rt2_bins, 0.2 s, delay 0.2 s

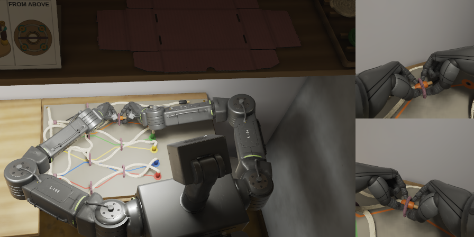R 559 67 22, 10 56 -82, 98 -18 0, 13, tips 11 21 104, 13 57 106, 5 36 62, -9 34 56, -19 34 49. L 562 93 25, -4 -54 -84, -100 9 -1, 4, tips 12 -28 105, 13 -52 105, 6 -37 56, -9 -35 50, -18 -35 45. Base. Camera -323 307 1385, 50 -27 -82, -28 -95 14

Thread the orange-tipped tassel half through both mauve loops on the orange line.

0 128 128 128 128 128 128 238 127 129 128 128 126 128 128 128 128 128 128 128 128 128 128 128 128 128 128 128 128 255 128 129 129 128 127 129 128 128 128 128 128 128 128 128 128 128 128 128
